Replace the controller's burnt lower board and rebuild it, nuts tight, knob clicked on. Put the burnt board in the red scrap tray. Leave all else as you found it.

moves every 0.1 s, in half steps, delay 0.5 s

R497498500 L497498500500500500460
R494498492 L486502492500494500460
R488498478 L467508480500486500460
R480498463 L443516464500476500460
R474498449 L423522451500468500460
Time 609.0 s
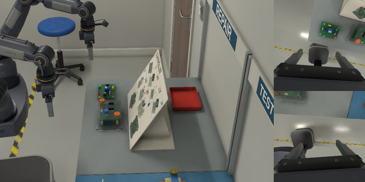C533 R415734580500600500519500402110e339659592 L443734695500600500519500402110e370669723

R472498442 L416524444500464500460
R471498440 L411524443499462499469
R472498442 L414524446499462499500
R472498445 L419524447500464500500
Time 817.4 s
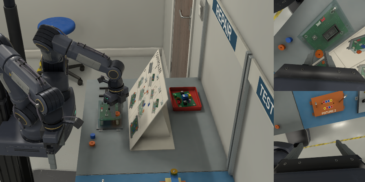C533 R433733508500600500492500400110e380658563 L479768613500600500558500582033e408680626

hold
hold
hold
L497500503500548500500
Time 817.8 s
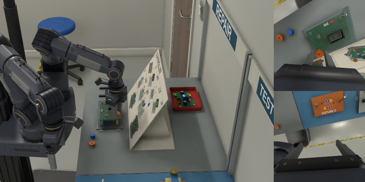C533 R433733508500600500492500400110e380658563 L479768613500600500548500588025e407681625

L497500503500598500500
L497500503500618500500
L499500504500620500500
L499500504500620500500e523474537
L499500504500616500500
L499500504500620500500
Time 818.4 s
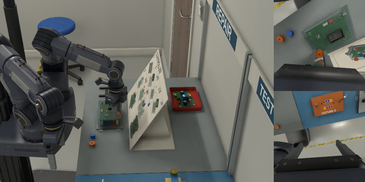C533 R433733508500600500492500400110e380658563 L479768613500600500575500566024e409678628

L499500504500620500500
L500500503500616500500
L500500503500618500500
L500500503500618500500e528488534
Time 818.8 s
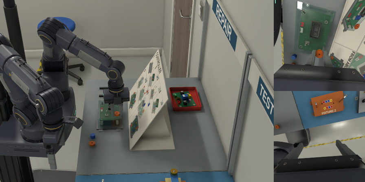C533 R433733508500600500492500400110e380658563 L479768613500600500600500495024e414672637

L500500503500620500500
L500500503500618500500
L500500503500618500500
L500500503500616500500
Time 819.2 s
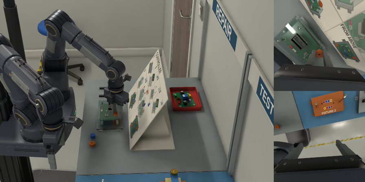C533 R433733508500600500492500400110e380658563 L479768613500600500560500420024e421668646

L500500503500620500500
L499500501500616500500e525502529
L499500501500618500500
L499500501500618500500
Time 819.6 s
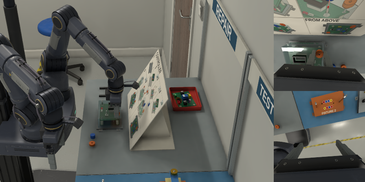C533 R433733508500600500492500400110e380658563 L479768613500600500476500403024e428666654

L499500501500620500500
L499500501500618500500
L499500501500618500500
L499500501500620500500e525508523
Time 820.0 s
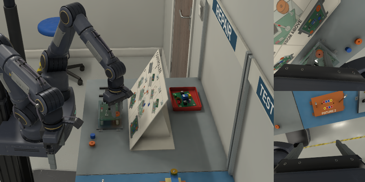C533 R433733508500600500492500400110e380658563 L479768613500600500410500456024e434666661

L499500501500618500500
L499500501500616500500
L499500501500618500500
L499500501500620500500
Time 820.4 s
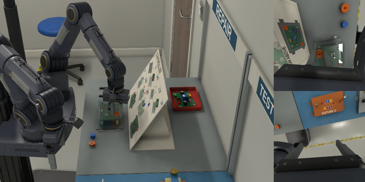C533 R433733508500600500492500400110e380658563 L479768613500600500414500551024e441668667

L499500501500616500500
L499500501500618500500
L499500501500610500500e522514517
L499500501500586500500
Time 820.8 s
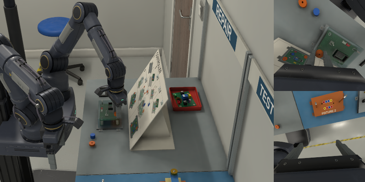C533 R433733508500600500492500400110e380658563 L479768613500600500474500597024e446670673

L499500501500554500510
L499500501500526500509
hold
hold
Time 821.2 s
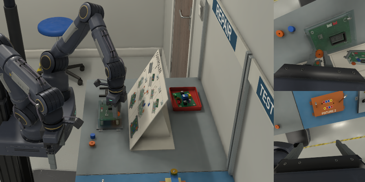C533 R433733508500600500492500400110e380658563 L479768613500600500558500582024e452673677

L497498503500500500500
hold
hold
hold
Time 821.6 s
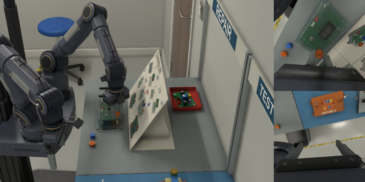C533 R433733508500600500492500400110e380658563 L479768613500600500582500557033e454674679

L499498501500450500500
L497498503500402500500
L497498503500384500500
L499500501499384499500
L499500501499382499500e471484476
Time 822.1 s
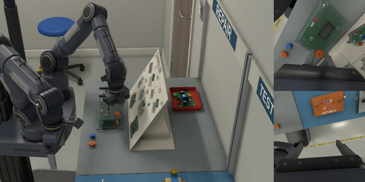C533 R433733508500600500492500400110e380658563 L479768613500600500582500557033e454674679

L499498501499380501500
L499498501500380500500
L499498501500382500500
L497498503500382500500e469488472
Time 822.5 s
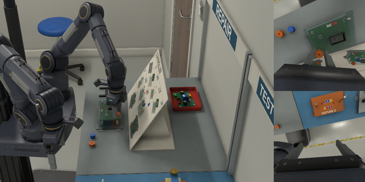C533 R433733508500600500492500400110e380658563 L479768613500600500519500598033e449671675

L497498503500382500500
L499498501500384500500
L499500501500382500500
L499500501500382500500
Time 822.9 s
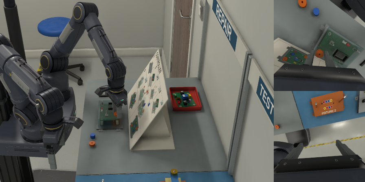C533 R433733508500600500492500400110e380658563 L479768613500600500427500568033e443668669

L497498503500384500500e469494466
L497498503500382500500
L499500501500380500500
L499500501500382500500
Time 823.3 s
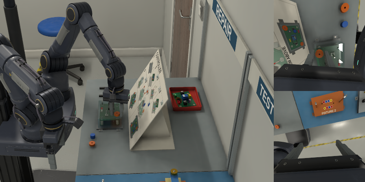C533 R433733508500600500492500400110e380658563 L479768613500600500400500498033e437667663

L499498501500384500500
L497498503500382500500
L499498504500382500500e466508460
L499500501500382500500
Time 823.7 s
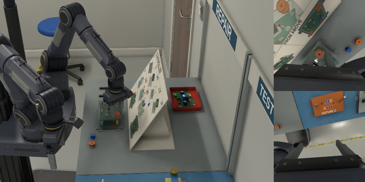C533 R433733508500600500492500400110e380658563 L479768613500600500438500422033e430666656

L499500501500382500500
L499498501500384500500
L497498503500384500500
L499498501500382500500
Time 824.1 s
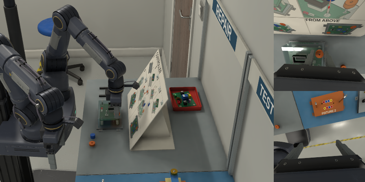C533 R433733508500600500492500400110e380658563 L479768614500600500531500405033e424667649

L499500501500382500500e468526455
L499500501501380499500
L497500503501384499500
L497498503499384499500
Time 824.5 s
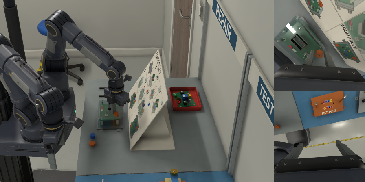C533 R433733508500600500492500400110e380658563 L479768614499600500593500463033e417670640

L499498501499390499500
L499500501500412500500
L499500501500446500482
L500498503500476500500
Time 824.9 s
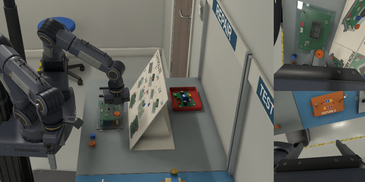C533 R433733508500600500492500400110e380658563 L479768613500600500592500539033e411676631

hold
L497500503500500500500
hold
hold
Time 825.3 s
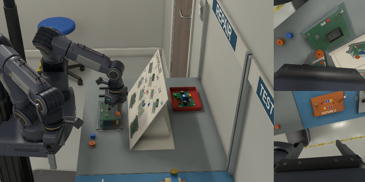C533 R433733508500600500492500400110e380658563 L479768613500600500551500586033e408680626

L497500503500550500500e506492508
L497500503500598500500
L497500503500616500500
L499500504500618500500
L499500504500618500500
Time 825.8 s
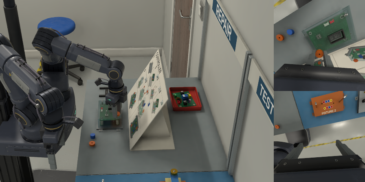C533 R433733508500600500492500400110e380658563 L479768613500600500551500586025e408680626

L499500504500618500500
L499500504500616500500
L499500504500620500500e526482537
L499500504500620500500
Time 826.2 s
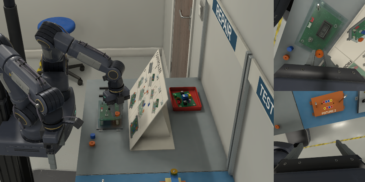C533 R433733508500600500492500400110e380658563 L479768613500600500596500528025e412675632

L499500504500620500500
L500500503500620500500
L500500503500616500500
L500500503500618500500
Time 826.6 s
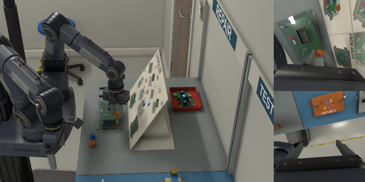C533 R433733508500600500492500400110e380658563 L479768613500600500583500444025e418670641

L500500503500618500500
L500500503500618500500e528496531
L500500503500616500500
L500500503500618500500
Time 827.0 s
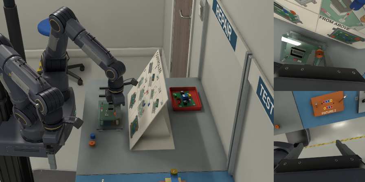C533 R433733508500600500492500400110e380658563 L479768613500600500509500400025e425667650

L499500501500618500500
L499500501500618500500
L499500501500616500500e525506526
L499500501500618500500
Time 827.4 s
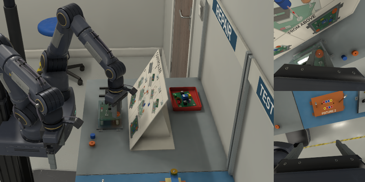C533 R433733508500600500492500400110e380658563 L479768613500600500429500430025e431666657

L499500501500618500500
L499500501500618500500
L499500501500618500500
L499500501500618500500
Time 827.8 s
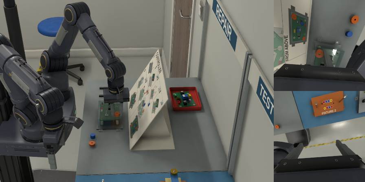C533 R433733508500600500492500400110e380658563 L479768614500600500401500510025e437667664

L499500501500618500500e525510520
L497500503500616500500
L497500503500618500500
L497500503500620500500
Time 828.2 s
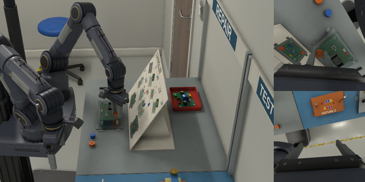C533 R433733508500600500492500400110e380658563 L479768613500600500444500583025e444669670

L497500503500610500500
L497500503500584500500
L497500503500554500510
L497500503500528500508
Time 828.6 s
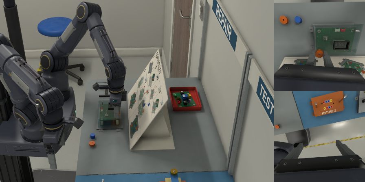C533 R433733508500600500492500400110e380658563 L479768613500600500529500596025e449671675

hold
hold
hold
hold
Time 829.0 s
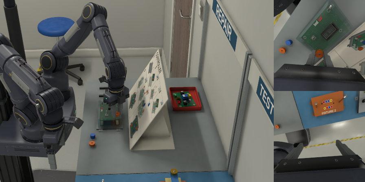C533 R433733508500600500492500400110e380658563 L479768613500600500580500560025e454674679

hold
hold
L499498501500450500500
L500498503500402500500
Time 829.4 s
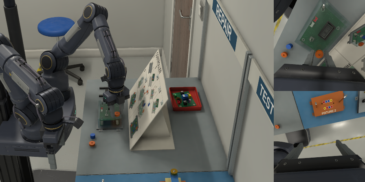C533 R433733508500600500492500400110e380658563 L479769613500600500582500557033e454675679

L499498501500386500500e469480474
L499498501500382500500
L499498501500380500500
L499498501500382500500
L499498501500384500500
L499498501500382500500
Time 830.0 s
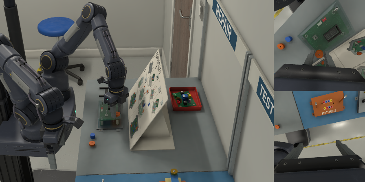C533 R433733508500600500492500400110e380658563 L479769614500600500549500587033e450672676

L499498501500380500500
L497498503500380500500e468490467
L497500503500384500500
L499500501500382500500
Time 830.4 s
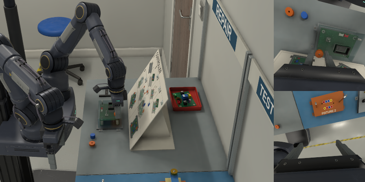C533 R433733508500600500492500400110e380658563 L479769613500600500464500593033e445669671

L499500501500382500500
L497498503500384500500
L497498503500382500500
L499500501500382500500e467500462
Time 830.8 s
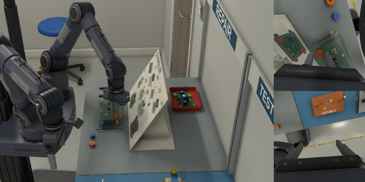C533 R433733508500600500492500400110e380658563 L479768614500600500405500531033e438667665

L499500501500384500500
L499498501500380500500
L497498503500382500500
L497498503500384500500
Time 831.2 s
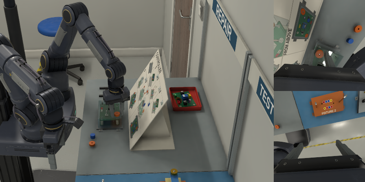C533 R433733508500600500492500400110e380658563 L479768613500600500416500446033e432666659

L499500501500382500500
L499498501500382500500e469514457
L499498501500382500500
L499498501499382499500
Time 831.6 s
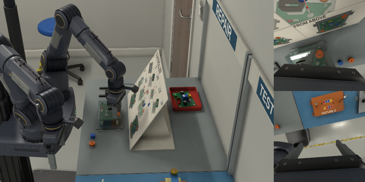C533 R433733508500600500492500400110e380658563 L479769613500600500488500401033e425667651

L500500503499380499500
L497500503500380500500e470524456
L497500503500384500500
L499500501500382500500
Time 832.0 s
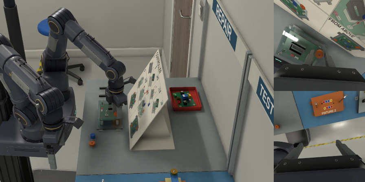C533 R433733508500600500492500400110e380658563 L479768613500600500568500427033e419669642

L499500501500384500500
L499498501500386500500e476534459
L497498503500412500500
L497498503500446500481
